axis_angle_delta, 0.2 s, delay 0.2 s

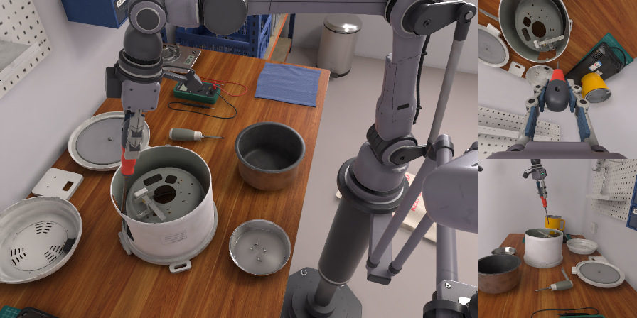R 466 241 394, 24 16 -96, -56 83 0, 33. Camera 162 634 868, 18 -64 -75, -96 -27 0

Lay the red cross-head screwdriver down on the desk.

position: -3.2 2.7 -4.9; rotation: 0.56 -0.83 -0.01 13.4; gripper: 0.0
